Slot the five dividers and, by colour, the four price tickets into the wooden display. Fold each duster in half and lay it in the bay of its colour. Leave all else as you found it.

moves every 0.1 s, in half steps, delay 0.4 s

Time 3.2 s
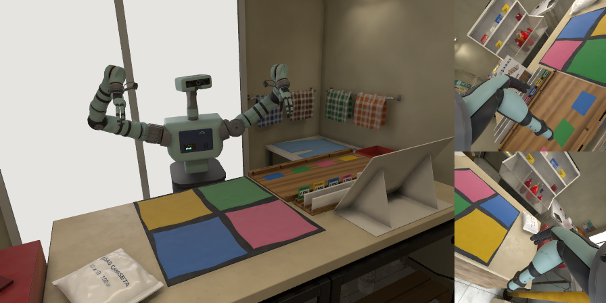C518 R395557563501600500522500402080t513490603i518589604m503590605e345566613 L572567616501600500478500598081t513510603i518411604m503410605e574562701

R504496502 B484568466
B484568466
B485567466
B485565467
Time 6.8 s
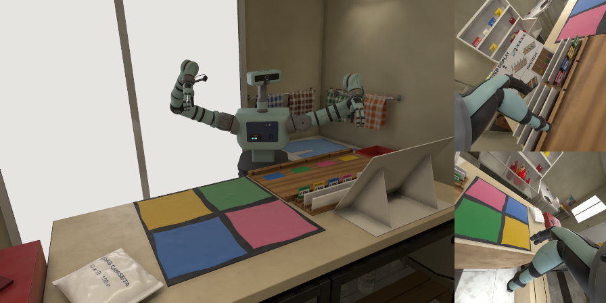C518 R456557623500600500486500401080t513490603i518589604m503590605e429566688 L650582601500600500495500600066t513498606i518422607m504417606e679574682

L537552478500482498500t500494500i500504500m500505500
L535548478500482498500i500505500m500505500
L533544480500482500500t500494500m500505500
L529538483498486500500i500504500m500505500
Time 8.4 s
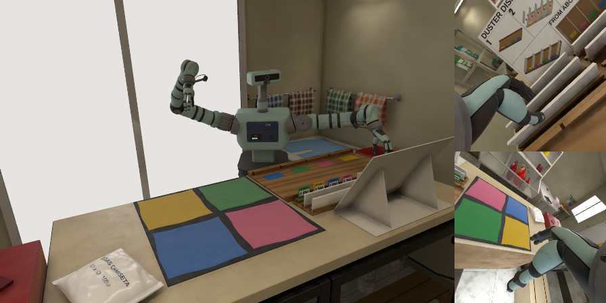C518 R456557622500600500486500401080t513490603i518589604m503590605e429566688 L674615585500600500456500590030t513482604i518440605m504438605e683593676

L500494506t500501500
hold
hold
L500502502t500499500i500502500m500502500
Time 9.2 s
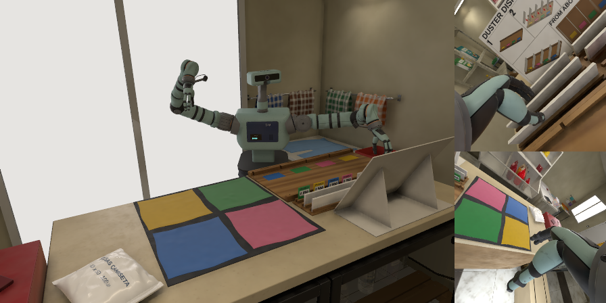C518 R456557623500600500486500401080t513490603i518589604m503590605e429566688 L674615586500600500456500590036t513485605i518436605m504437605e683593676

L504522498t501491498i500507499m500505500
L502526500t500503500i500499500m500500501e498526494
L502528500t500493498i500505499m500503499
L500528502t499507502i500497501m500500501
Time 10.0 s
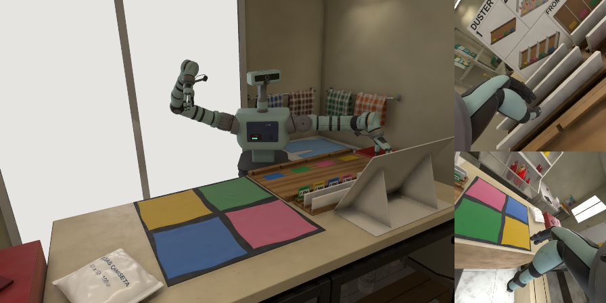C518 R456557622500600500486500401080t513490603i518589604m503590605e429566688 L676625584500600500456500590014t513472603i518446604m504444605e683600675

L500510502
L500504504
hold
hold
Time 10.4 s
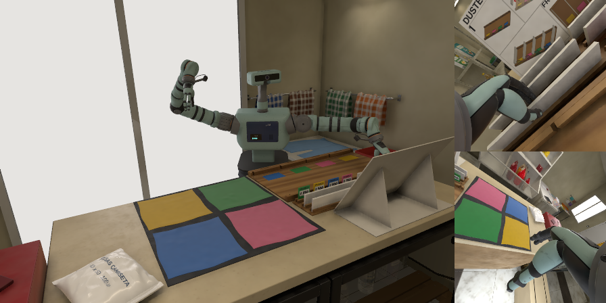C518 R456557623500600500486500401080t513490603i518589604m503590605e429566688 L675631584500600500456500590021t513478604i518444605m504443606e683602676

L500498502t500497500i500502500m500504499
L500498500t500494500i500504500m500506499
Li500505500m500506500
Lt500495500i500505500m500505500
Lt500495500i500505500m500505500
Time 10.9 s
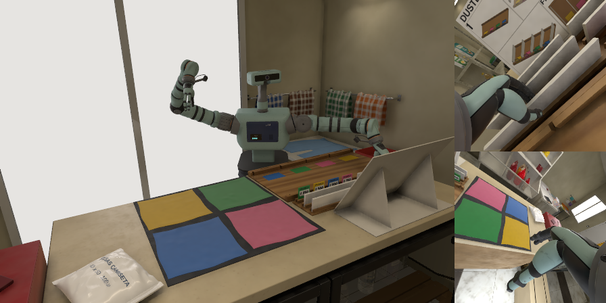C518 R456557622500600500486500401080t513490603i518589604m503590605e429566688 L676632584500600500456500590022t512478605i518444605m504443606e683603676

Lt500495500i500505500m500505500
Lt500495500i500505500m500505500
Lt500500499i500505500m500500499
Lt501491497i500505498m500503498
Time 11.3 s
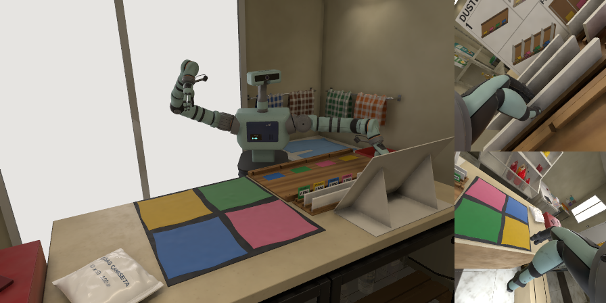C518 R456557622500600500486500401080t513490603i518589604m503590605e429566688 L676632584500600500456500590010t513472605i518449605m504450605e683604676

Lt503477490i499512494m500507496
Lt505466482i498519489m500512495
Lt505465479i498522487m501513493
Lt505466480i498522488
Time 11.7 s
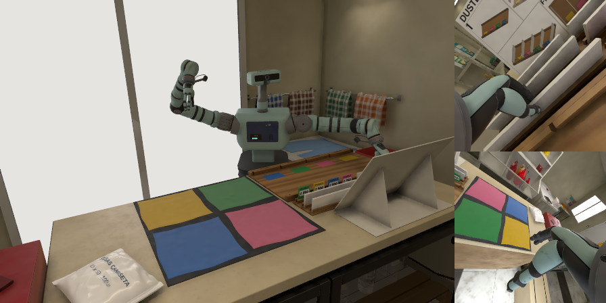C518 R456557623500600500486500401080t513490603i518589604m503590605e429566688 L676632584500600500456500590005t513471605i518453606m504453606e683604676

hold
hold
L498486502
L498474502
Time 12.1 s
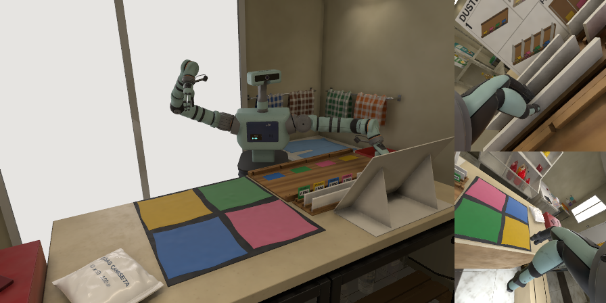C518 R456557622500600500486500401080t513490603i518589604m503590605e429566688 L676632584500600500456500590002t513468604i518454605m504453605e683604676

L500470504
L500468504
L498462506
L500458508500502500500
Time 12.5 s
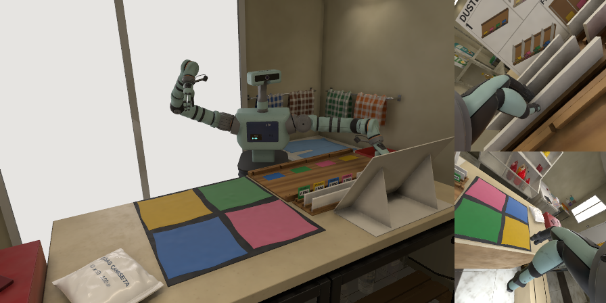C518 R456557622500600500486500401080t513490603i518589604m503590605e429566688 L676632583500600500456500590002t514468604i518454605m508454605e683603676

L497454516500504500500
L497456524500506500500
L497470528500510500500
L495482530500512500500e505514514
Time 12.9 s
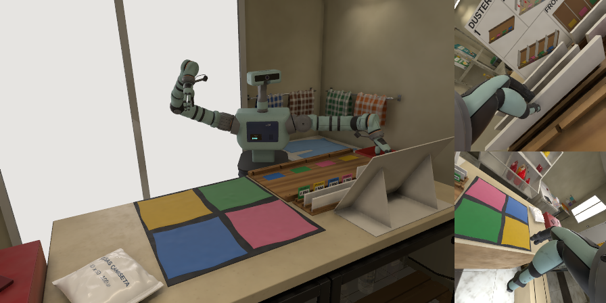C518 R456557622500600500486500401080t513490603i518589604m503590605e429566688 L676625584500600500456500590002t514468604i518454605m508454605e683599675

L495490532502514500500t505466480m497514492
L494494534502518500500
L492494536500522500500m498513493
L492492536500526500500m502510495
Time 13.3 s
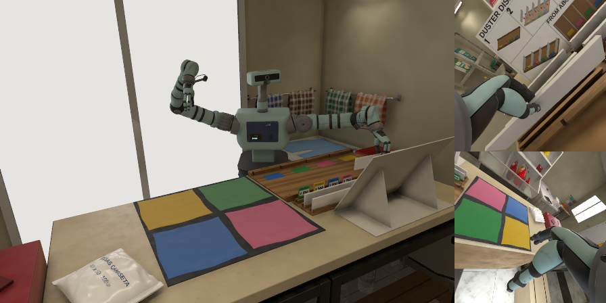C518 R456557623500600500486500401080t513490603i518589604m503590605e429566688 L675617588500600500461500592002t514468604i518454605m508454605e684595679

L492494536502528500500
L492494536500528500500
L492496534500526500500
L491496532502524500500
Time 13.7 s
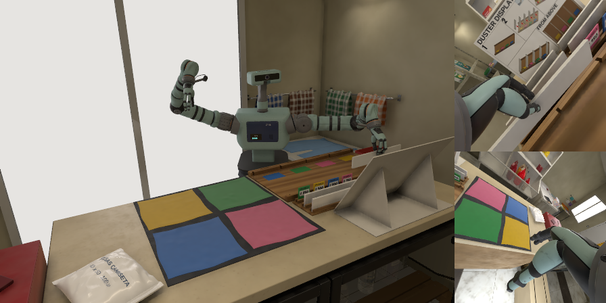C518 R456557622500600500486500401080t513490603i518589604m503590605e429566688 L674616594500600500474500597001t514468604i518453605m501455604e685602683

L491496528502524500500
L493496526500522500500
L495496524500520500500t503466480
L495496520500518500500
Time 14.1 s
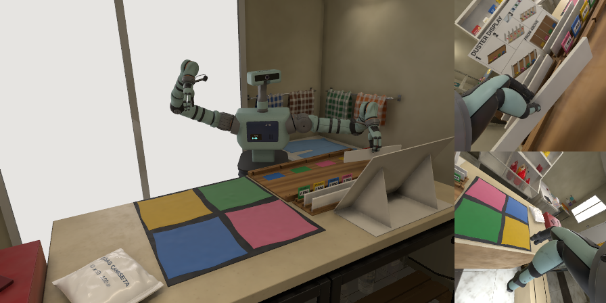C518 R456557623500600500486500401080t513490603i518589604m503590605e429566688 L672615602500600499494501600001t514468604i518453605m503455605e685609687

L495496512
hold
hold
hold
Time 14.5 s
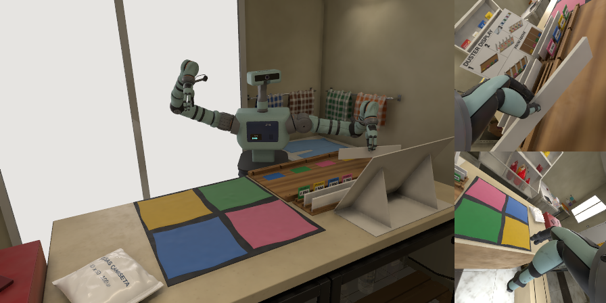C518 R456557622500600500486500401080t513490603i518589604m503590605e429566688 L671615607500600500512500599001t514468604i518453605m503455605e685613689

hold
B498504500
B491514500
B483525500
Lt502466480i498523487 B478532500
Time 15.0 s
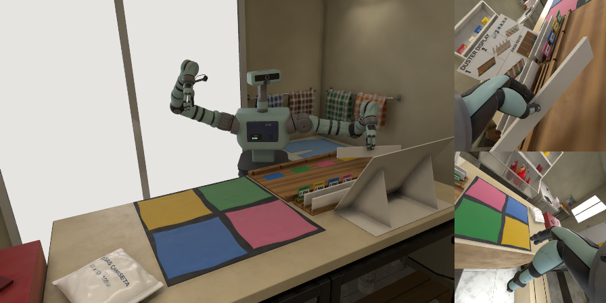C518 R456557622500600500486500401080t513490603i518589604m503590605e429566688 L670615608500600500516500599001t514468604i518453605m503455605e685614690

L518502511 B479531500
B485522500
hold
Lm502512493
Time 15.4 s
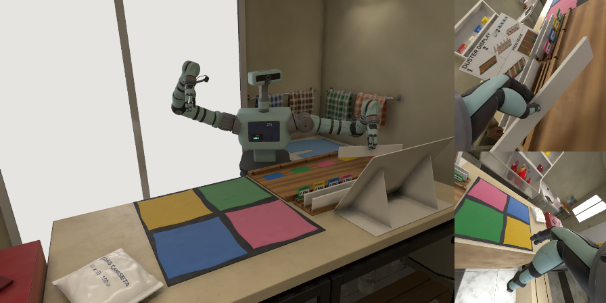C518 R459558624501600500486501401080t513490603i518589604m503590605e435566691 L675614610501600500516500599001t514468604i518453605m503455605e692614693

hold
hold
Lt504467481i498521488m498514493
hold
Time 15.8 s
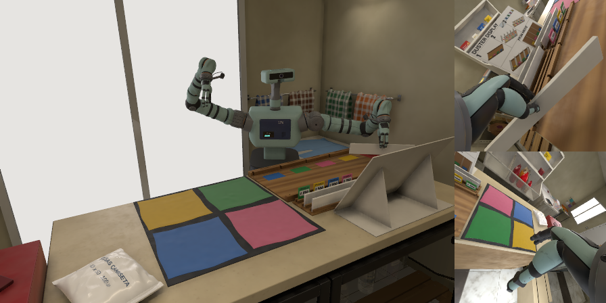C518 R477555633499600499486499401080t513490603i518589604m503590605e446566696 L690616618499600499515501599002t512468604i518454605m502453605e702613698

Lt508468481i498519489m497517491
hold
Lt512468482i499518490
hold
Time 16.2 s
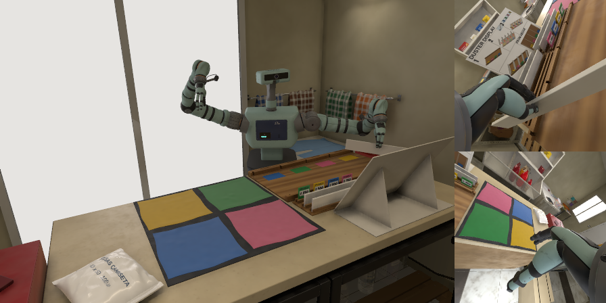C518 R470558630501600500486500401080t513490603i518589604m503590605e445566696 L685615616500600500516500599001t509467604i518456604m508451606e702614698

L498496504500502500500t511467481m503515492
L504496510500506500500
L505496516500510500500t508466480i499522488m503512493
L501498516500512500500
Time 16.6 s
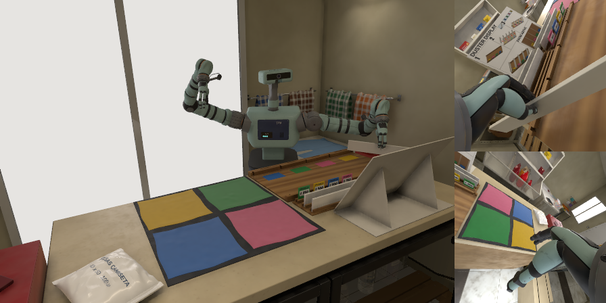C518 R473557630500600500486500401080t513490603i518589604m503590605e446566696 L687615616500600500516500599001t508468604i517455604m501452606e702614698

L499498516500514500500
L499496518500516500500
L501496520500518500500
L503496522500522500500
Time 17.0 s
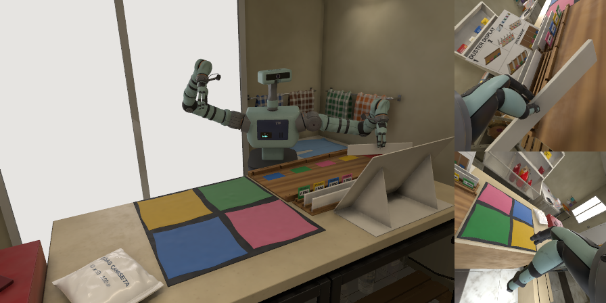C518 R472557630500600500486500401080t513490603i518589604m503590605e445566696 L687615618500600500520500598001t512468604i517454605m501455605e702614698

L503496524500524500500
L503496526500524500500
L503498528500526500500
L503498530500528500500
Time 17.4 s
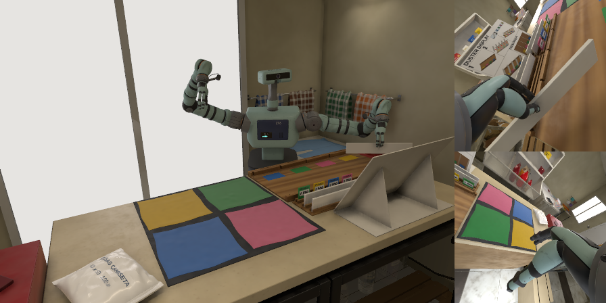C518 R472557630500600500486500401080t513490603i518589604m503590605e446566696 L688615621500600500532500595001t512468604i518454605m501454605e702616700

L504498532500530498500
L504498532500530498500
L505498530502528500500
L503498528502528500500e500500502
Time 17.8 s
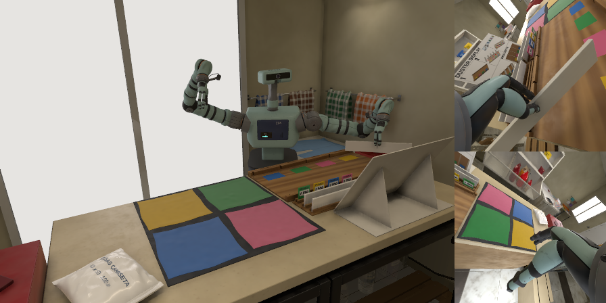C518 R472557630500600500486500401080t513490603i518589604m503590605e446566696 L688616626500600499549501587001t512468604i518454605m501454605e702618702

L503498528500528500500e500502504
L505500526500526500500t505466480m503511494
L503502524502522500500
L503508522502520500500
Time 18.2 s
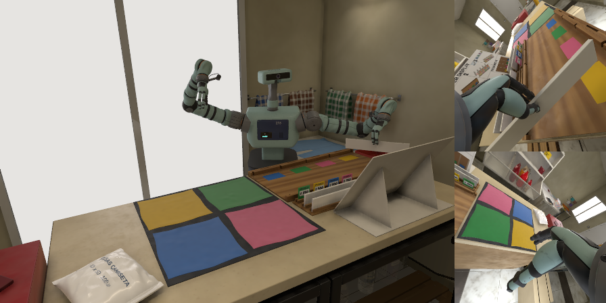C518 R472557630500600500486500401080t513490603i518589604m503590605e446566696 L690616633500600500568500574001t512468604i518454605m501454605e702617705

L503512522500518500500
L501514520500516500500
L501514516500514500500e501498514
L501514514500512500500e501496514
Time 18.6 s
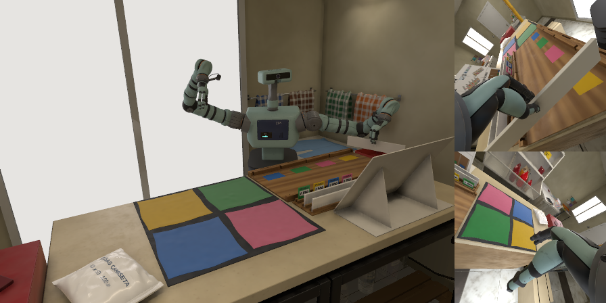C518 R472557630500600500486500401080t513490603i518589604m503590605e446566696 L690617638500600500581500559002t512468604i518454605m505454605e702617706

L501510512500510500500e500500510
L500504508500506500500e500500506
Lt507466481m498514493
hold
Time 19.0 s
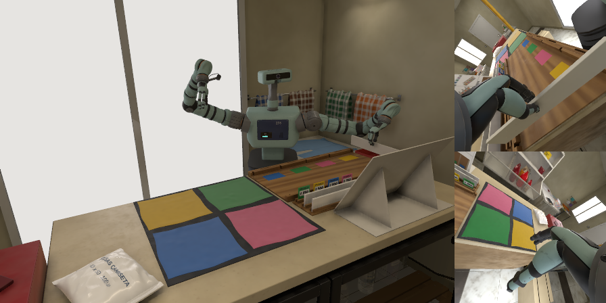C518 R472557630500600500486500401080t513490603i518589604m503590605e446566696 L691621642500600500588500548002t511468604i518455605m506453605e702618709

hold
L500496502498496500500t508466480i498521488m496515491
L502496504496490502500
L502496506496486502500
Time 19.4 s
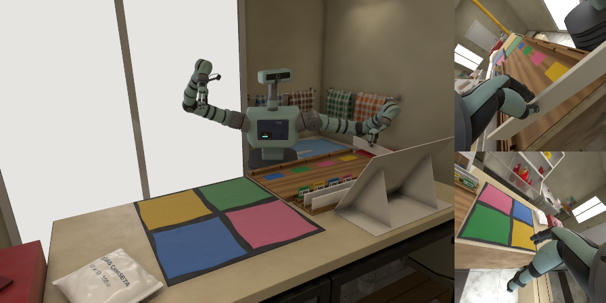C518 R472557630500600500486500401080t513490603i518589604m503590605e446566696 L691623643500600500590501544002t511468604i518455605m507453606e702618711

L500498504496486504500
L500500504496486504500t510466480
L500502504496488502500
L500502502498492502500
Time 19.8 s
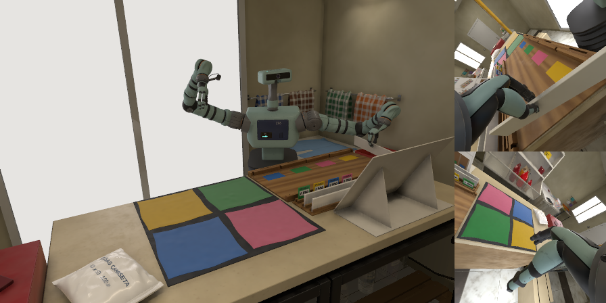C518 R472557630500600500486500401080t513490603i518589604m503590605e446566696 L692623643499600498588502547001t511468604i518455605m508453606e702619711

L500504502
L500506502
L498508502
L498504504498500500500m497516491
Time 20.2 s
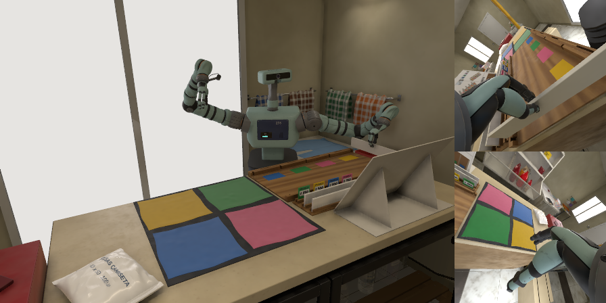C518 R472557630500600500486500401080t513490603i518589604m503590605e446566696 L692623644497600495583505556002t512468604i518455605m508453605e700623713

hold
hold
Lt509465479m500512493
Lm501509494
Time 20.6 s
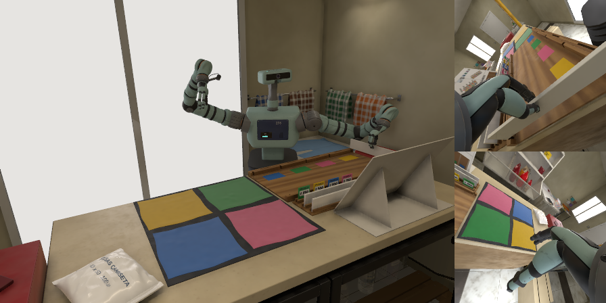C518 R472557630500600500486500401080t513490603i518589604m503590605e446566696 L692625644497600495582506557002t512468604i518455605m508453605e700625713

L498494502t506465479m502507496
Lt504466480i498524487m502505498
L500494502
Lt502467480i498525486m501507496
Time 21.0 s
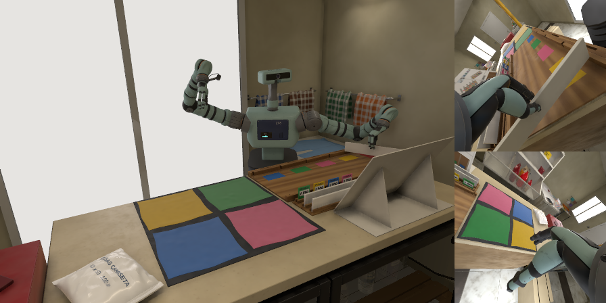C518 R472557630500600500486500401080t513490603i518589604m503590605e446566696 L692626644497600494582506557001t515469604i518454605m502456604e700626714

hold
L498496502500502498500
L498496502502504498500t501467481
L498496502502506500500
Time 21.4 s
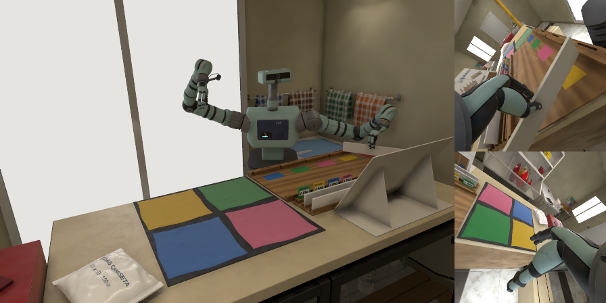C518 R472557630500600500486500401080t513490603i518589604m503590605e446566696 L692625644497600494582506557000t518467604i518452606m503456604e700626714

L500496502500508500500
L500498502500510498500
L498498502502510498500
L498496502502510500500t500467481
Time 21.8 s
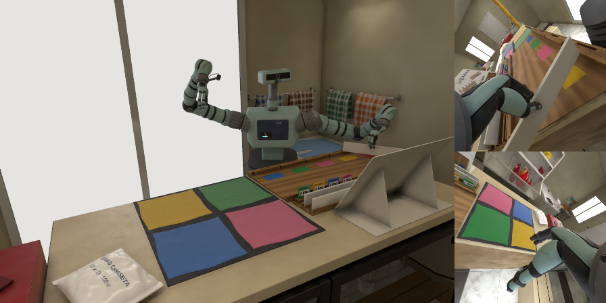C518 R472557630500600500486500401080t513490603i518589604m503590605e446566696 L692625644497600495583505556000t517467604i518452606m503456604e700625713

L498496502502512500500
L498496502502512498500
L500496502502510498500e504482500
L500496502502508500500
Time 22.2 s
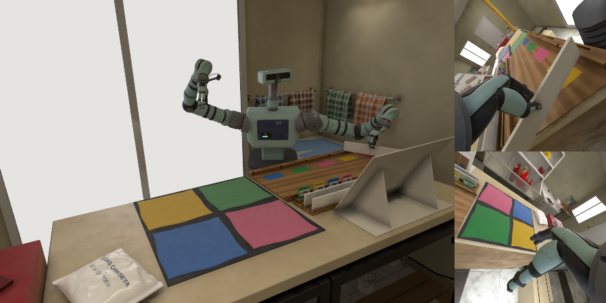C518 R472557630500600500486500401080t513490603i518589604m503590605e446566696 L692626644498600496587504550001t517467604i518452606m503456604e701623713

L498498504502508500500
L498498504502508498500t500468481m501510495
hold
hold
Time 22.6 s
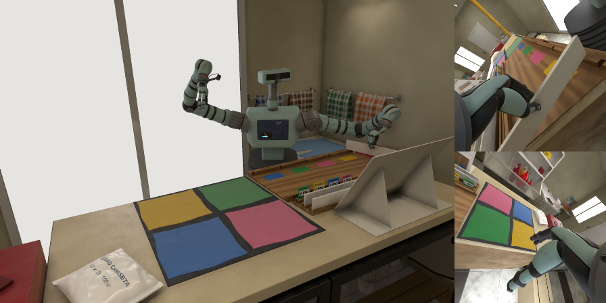C518 R472557630500600500486500401080t513490603i518589604m503590605e446566696 L692625643498600498590503542001t515467604i518452606m503455605e702619712

hold
L498492502e502492502
L498490502e504484504
L498488502e504480508
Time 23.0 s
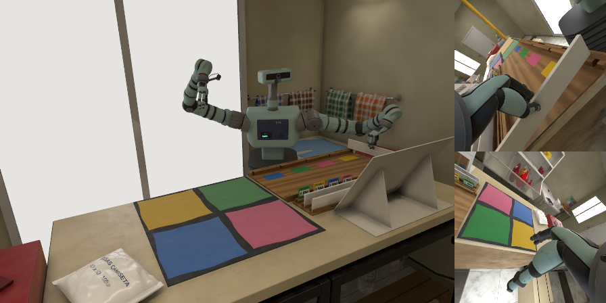C518 R472557630500600500486500401080t513490603i518589604m503590605e445565696 L692626644498600500593502538001t514467604i518452606m504454605e702617711

L498486502e504478506
L500488502
L500490504500496500500
L498492504500492498500
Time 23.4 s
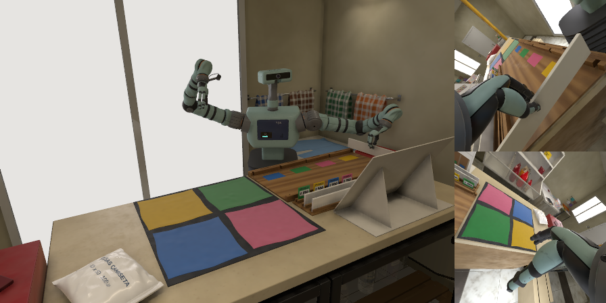C518 R472557630500600500486500401080t513490603i518589604m503590605e446566696 L692625644498600500593502538001t514467604i518452606m504454605e702616712

L498494502500490498500
L500494502500492498500t502469482m501513493
L498494502500494498500
L498496502500496498500
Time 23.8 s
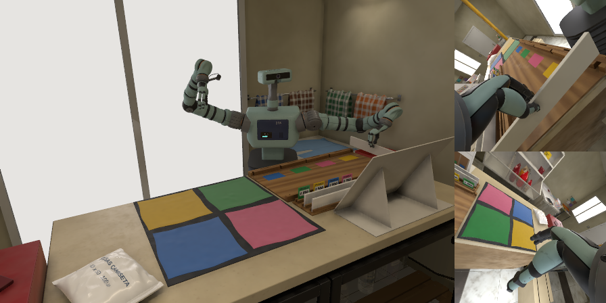C518 R472557630500600500486500401080t513490603i518589604m503590605e446566696 L692623643498600500592502539001t513467604i518453605m504453606e703613713

hold
Lt509468482i498519489m495516491
Lt515469483i499514491m495519489
Lt516470483i499511493m495516492
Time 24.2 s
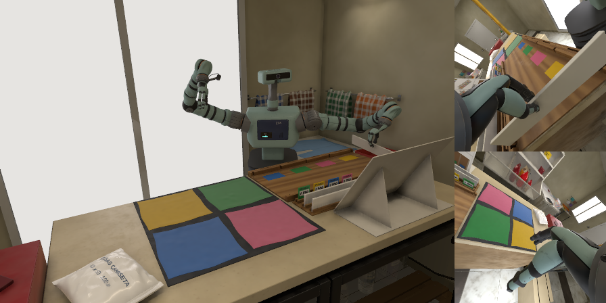C518 R472557630500600500486500401080t513490603i518589604m503590605e446566696 L692623643500600500589500545001t511467604i518455605m508452606e703613714

hold
hold
hold
hold
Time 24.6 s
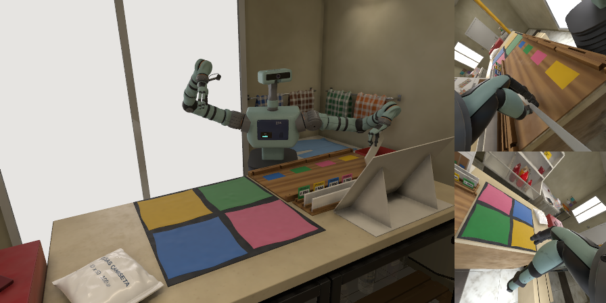C518 R472557630500600500486500401080t513490603i518589604m503590605e446566696 L692623643500600500589500545000t499463600i517465600m509450607e703613714

hold
hold
hold
hold
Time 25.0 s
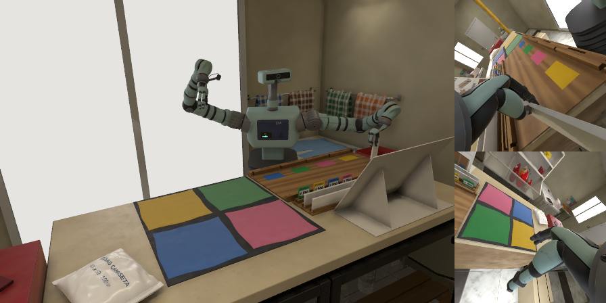C518 R472557630500600500486500401080t513490603i518589604m503590605e446566696 L692623643500600500589500545000t498462600i517464601m505449607e703613714

hold
L494486502
L490476500
L488474499
L486474497
L484480495
L480490495
L476494493
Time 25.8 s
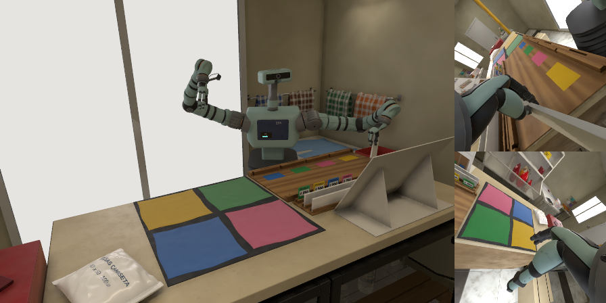C518 R472557630500600500486500401080t513490603i518589604m503590605e446566696 L691620643500600500589500545000t498462600i517464601m505449607e703612713

L472496491
L467496488
L463496486
L461496484
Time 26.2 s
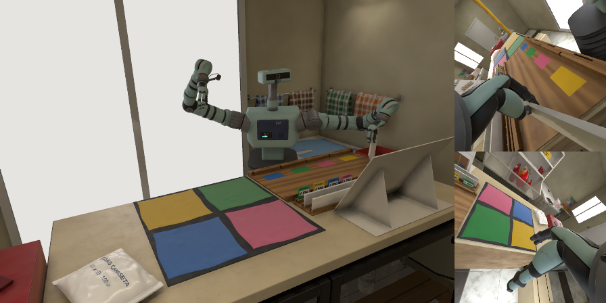C518 R472557630500600500486500401080t513490603i518589604m503590605e446566696 L688617642500600500589500545000t498462600i517464601m505449607e703609712

L457496484
L455496484
L455496482500502502500
L455496480
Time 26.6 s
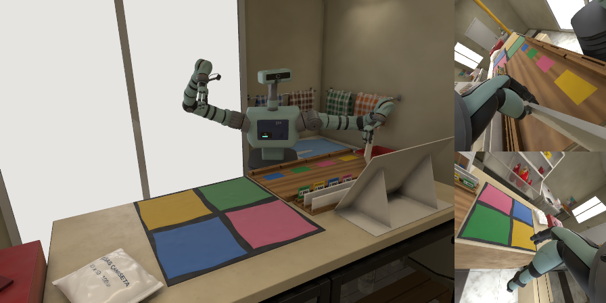C518 R472557630500600500486500401080t513490603i518589604m503590605e446566696 L681617638501600500589499545000t498462600i517464601m504449607e703609709

L455496482
L459496484
L461496484
L465496486
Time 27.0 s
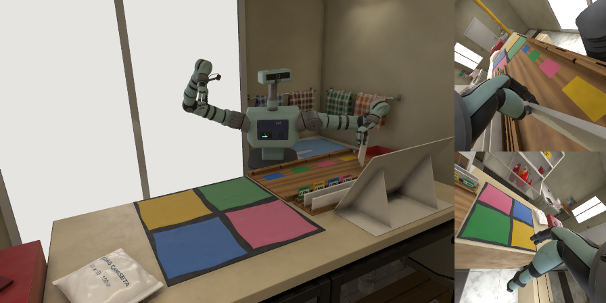C518 R472557630500600500486500401080t513490603i518589604m503590605e446566696 L671617634500600501589499545000t498462600i517464601m504449607e703607705

L469496489
L472496489e499492480
L474498491498502500500
L484498495
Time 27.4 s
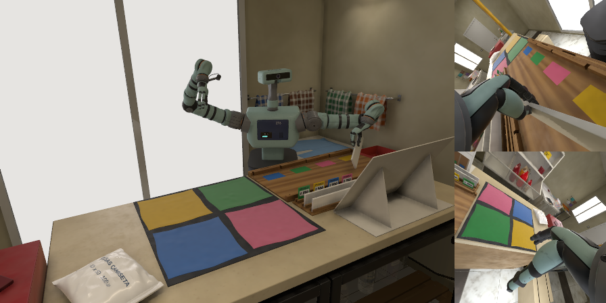C518 R472557630500600500486500401080t513490603i518589604m503590605e446566696 L662617629500600501590499544000t498462600i517464601m504449607e703603700

hold
L500496504500500502500
hold
hold
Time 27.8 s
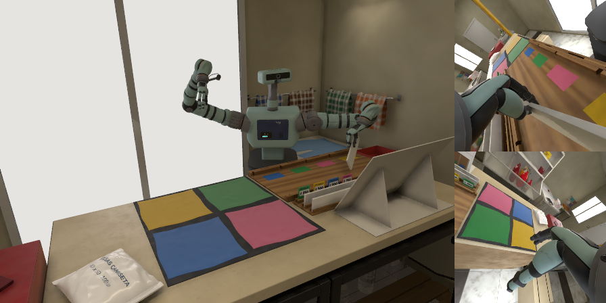C518 R472557630500600500486500401080t513490603i518589604m503590605e446566696 L656617626500600500590500544000t498462600i517464601m504449607e702601696

L500496502t518473486i499510494
Lt517476489i499507496m500516492
Lt517479492i499506497m500515493
Lt516481493i499505497
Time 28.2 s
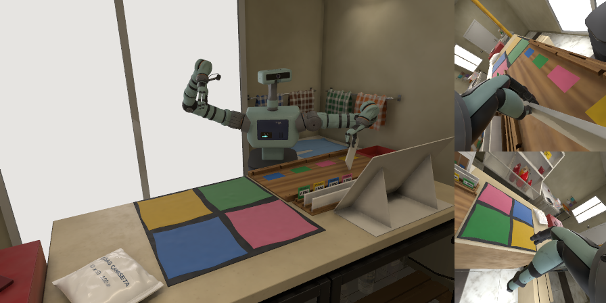C518 R472557630500600500486500401080t513490603i518589604m503590605e446566696 L655617626500600500590500544000t498462600i517464601m504449607e702601696

Lt515482494i499503498m497514494
Lt515483494i498503499
Li497503499
Lt514482494i498506497m500514494
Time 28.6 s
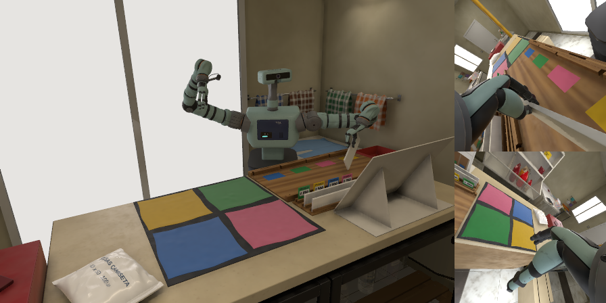C518 R472557630500600500486500401080t513490603i518589604m503590605e446566696 L655617626500600500590500544000t499462600i518464601m507449607e702601696

Lt513483494i498510495m501513494
hold
Lt512484494i499507496m501512495
Lt512486496i499505497m501511495
